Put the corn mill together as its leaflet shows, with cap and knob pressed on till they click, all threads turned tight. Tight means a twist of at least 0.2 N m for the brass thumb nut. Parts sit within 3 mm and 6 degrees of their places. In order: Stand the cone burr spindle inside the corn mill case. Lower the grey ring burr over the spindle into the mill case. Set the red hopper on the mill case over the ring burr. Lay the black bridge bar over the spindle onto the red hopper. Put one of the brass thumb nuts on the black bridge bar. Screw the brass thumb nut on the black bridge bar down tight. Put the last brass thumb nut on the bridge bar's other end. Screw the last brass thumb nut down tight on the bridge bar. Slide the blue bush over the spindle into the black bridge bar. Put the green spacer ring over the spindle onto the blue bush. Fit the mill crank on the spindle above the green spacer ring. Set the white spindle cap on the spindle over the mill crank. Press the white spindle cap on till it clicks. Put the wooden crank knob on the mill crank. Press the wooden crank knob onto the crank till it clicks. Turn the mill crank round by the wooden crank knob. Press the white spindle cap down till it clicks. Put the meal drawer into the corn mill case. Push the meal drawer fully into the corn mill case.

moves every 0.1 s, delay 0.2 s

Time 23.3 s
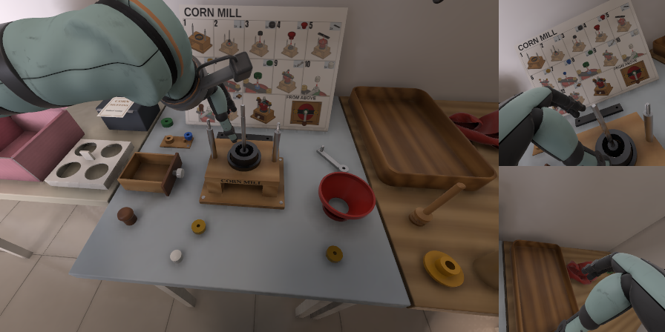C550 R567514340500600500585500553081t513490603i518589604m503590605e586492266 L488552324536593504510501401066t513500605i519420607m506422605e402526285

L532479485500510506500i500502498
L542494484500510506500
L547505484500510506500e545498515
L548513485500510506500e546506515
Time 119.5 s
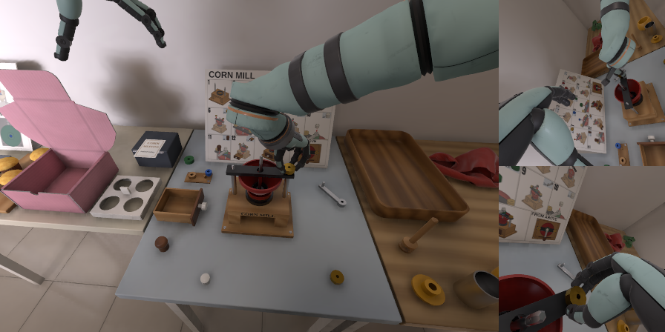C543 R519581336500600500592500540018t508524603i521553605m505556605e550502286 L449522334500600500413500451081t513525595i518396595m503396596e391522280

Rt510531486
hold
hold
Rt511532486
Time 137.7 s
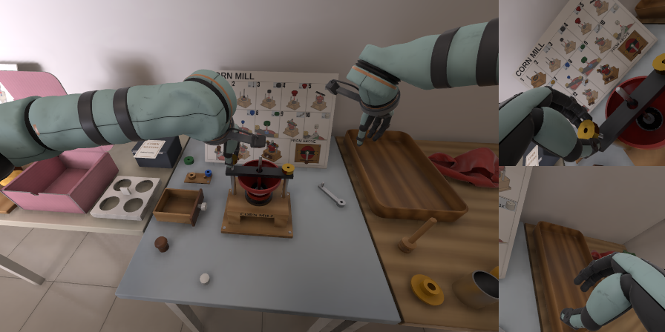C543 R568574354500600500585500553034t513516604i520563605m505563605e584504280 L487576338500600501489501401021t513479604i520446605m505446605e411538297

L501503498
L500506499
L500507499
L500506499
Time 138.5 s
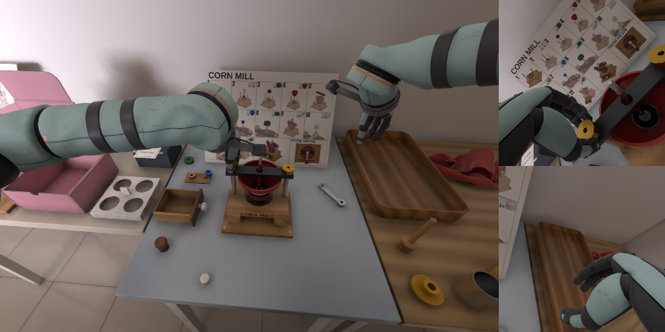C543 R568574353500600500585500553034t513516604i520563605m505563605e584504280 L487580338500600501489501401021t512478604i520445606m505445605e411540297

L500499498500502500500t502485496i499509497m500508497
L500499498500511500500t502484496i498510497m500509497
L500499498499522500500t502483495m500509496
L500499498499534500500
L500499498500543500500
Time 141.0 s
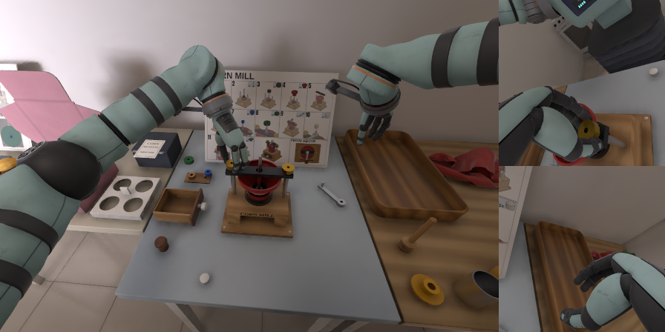C543 R567574353500600500585500553034t513516604i520563605m505563605e584504280 L487580338500600500427500568023t514481605i520445605m505446605e425554301

L499498499501448499500t501504500i500496500m500496500
L499498499501448499500t500502500
L499498499501448499500t500501500
L500498499501448499500i500498500e483490493
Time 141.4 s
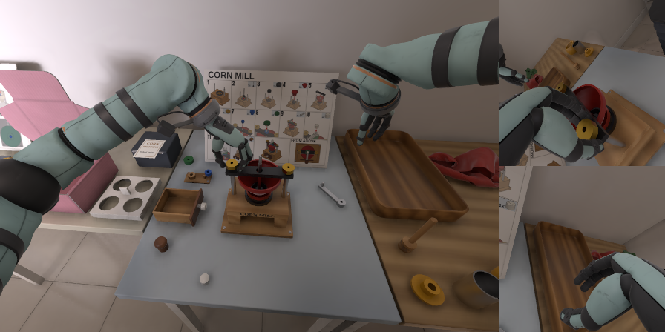C543 R568574353500600500585500553034t513516604i520563605m505563605e584503280 L487581338499600500400499500029t515483605i520441606m505442605e408556296

L501498499500449499500t499499500m500499500
L501498499500449499500t498499500m500499500
L500498498501449499500m500499500
L500498498501449499500
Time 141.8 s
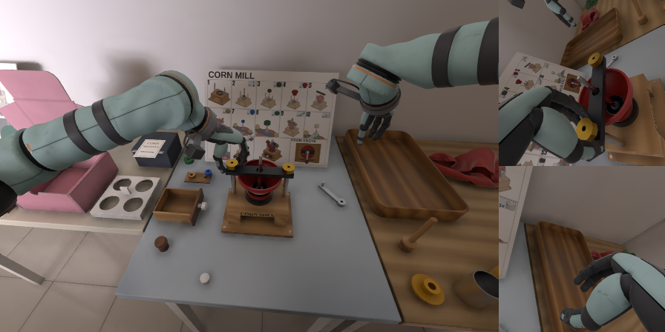C543 R568574353500600500585500553034t513516604i520563605m505563605e584503280 L487581338499600500429499429031t515483605i520439606m505440605e404548294

L500498499500449499500m500499500
L501498499500448499500
L501498499500448500500
L500498499500449501500
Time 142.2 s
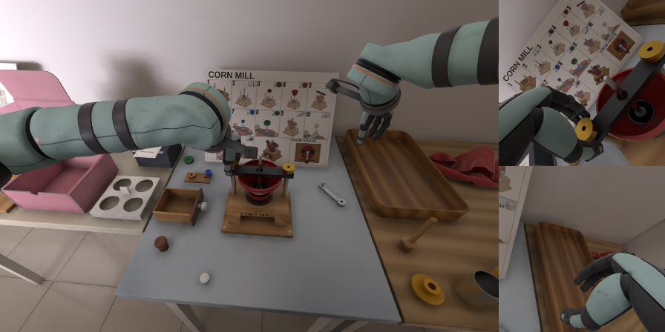C543 R568574353500600500585500553034t513516604i520563605m505563605e584503280 L487581338500600500499500400031t513483605i520439606m505439605e415535298

L500498499500449500500
Re499502502 L500499497500450500500e556461492
L500499497499453501500e566449478
L500495499501469500500e549464480
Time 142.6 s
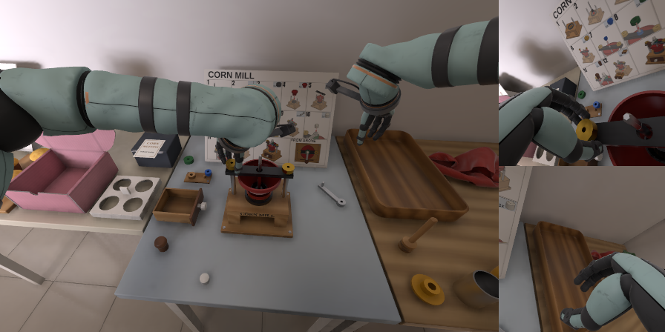C543 R567574353500600500585500553034t513516604i520563605m505563605e584503280 L487581338500600500569500428032t513483605i520439606m505439605e437519297

Le519489492
L499498500500498500500
hold
hold
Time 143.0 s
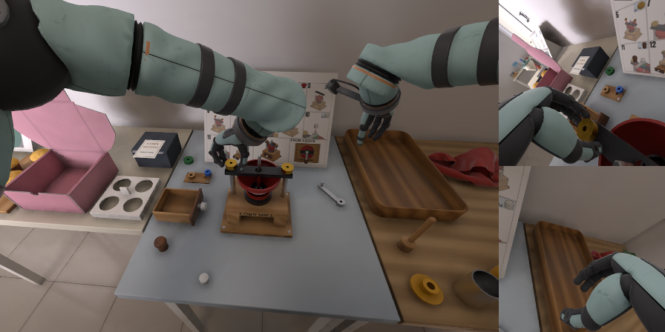C543 R567574354499600500585501553034t513516604i520563605m505563605e583504280 L487581338500600501591501458032t513483605i520439606m505439605e449509292

Lt500497500i500503500m500502500
Lt500494500i500506500m500504500
hold
Lt500495500i500506500m500504500
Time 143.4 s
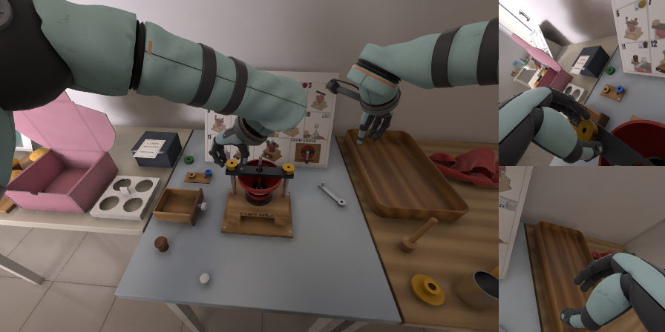C543 R567574353500600500585500553034t513516604i520563605m505563605e584504280 L487581338500600501591501458030t513482605i520440606m505440605e449509291

Lt500499499i500502499m501500500
Lt500493498i500504499m500502499
Lt501486496i499506498m500505498
Lt502482495i499509498m500507498
L499499499500501500500m500507498
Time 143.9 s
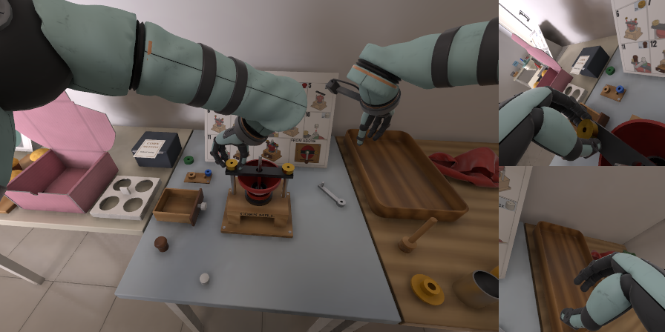C543 R567574353500600500585500553034t513516604i520563605m505563605e584504280 L487581338500600501591501458022t513478604i520444605m505443605e449509292

L498498499500510499500i499509497e495498500
L498498499500522499500t501483495i499509497m500508497e485493498
L498499499500534500500
L499499499500544500500m500507498
L499499499500549500500e446521509
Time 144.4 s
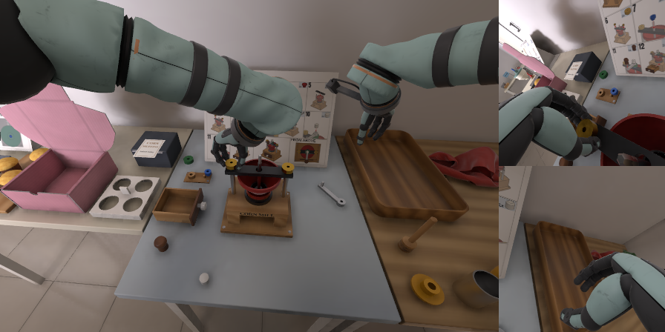C543 R567574353500600500585500553034t513516604i520563605m505563605e584504280 L487581338500600500579500438021t513477604i520445605m505443605e442507291

L499499499500550500500
L499499499500549500500
L499499499500549500500
L499499499499549500500
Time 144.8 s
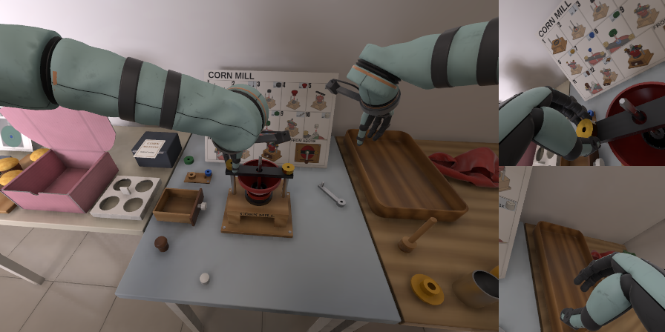C543 R568574354500600500585500553034t513516604i520563605m505563605e584504280 L487581338500600500516500401021t513477604i520445605m506443605e419516293

L499500499499550500500
L499500499500550500500
L499499499499549499500
L499499500499549499500
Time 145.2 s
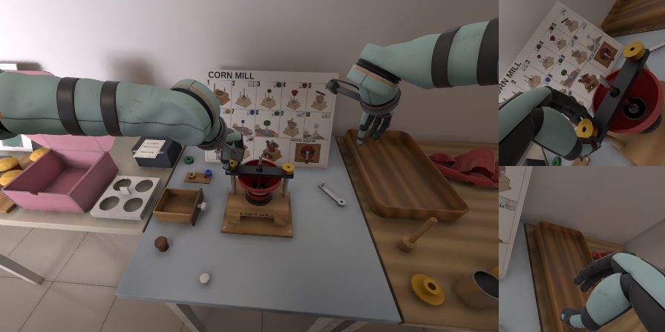C543 R568574353500600500585500553034t513516604i520563605m505563605e584504280 L487581338499600500444500417021t513477604i520445605m506443605e404528292

L500500500499550500500
L500500499499550500500
L500499499499550500500
L501499499499550500500
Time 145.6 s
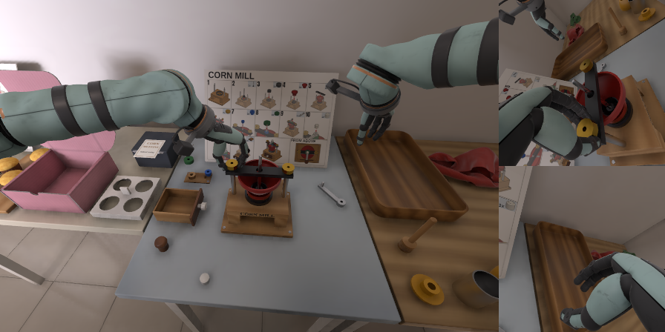C543 R568574353500600500585500553034t513516604i520563605m505563605e584504280 L487581338499600501403499478021t514477604i520444605m506443605e405540295

L501499499498549500500
L501499498499544500500e545512514
L501499498499539500500e545511511
L501498498499533501500e544515508
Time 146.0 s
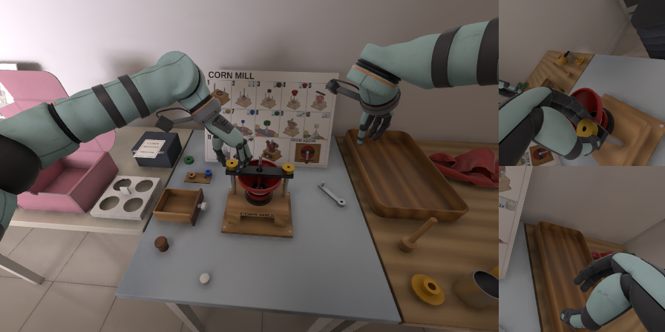C543 R568574353500600500585500553034t513516604i520563605m505563605e584504280 L487581338500600501413500549021t514477604i520444605m506443605e420546300

L501499498500520501500
Le515506502
hold
L500499498
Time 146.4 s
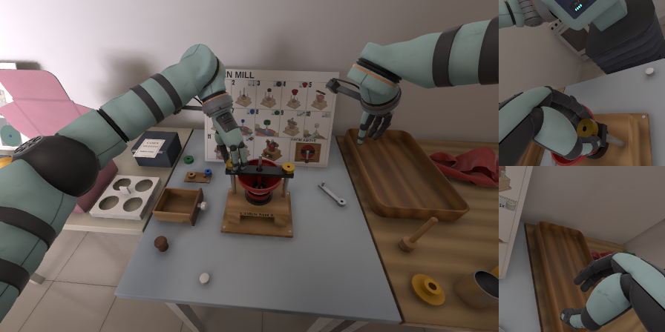C543 R567574353500600500585500553034t513516604i520563605m505563605e584503279 L487580338500600501438499579021t514477604i521444605m506443605e430550302

Lt500487497i499507499m499506498
L500499498500495500500t500496499i500502499m500502499
L500499498500487500500t500501500i500499500m500499500
L500499498500471500500t500501500i500498500
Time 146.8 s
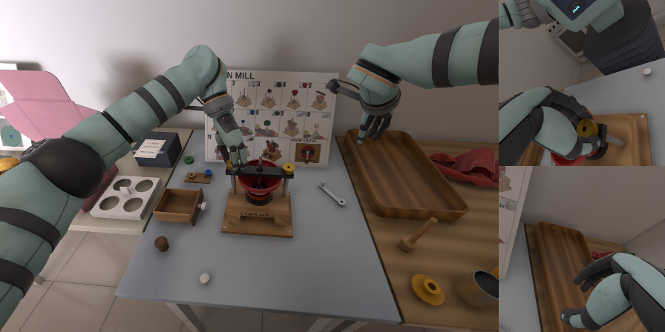C543 R568574353500600500585500553034t513516604i520563605m505563605e584504280 L487581338500600501437500578021t514477605i521444605m505443605e430551302

L500499498500456500500t501501500i500498500m500498500
L499499498500450499500t501501500i500497500m500497500
L499498498500449499500t501502500i500497500m500497500
L500498499500449499500
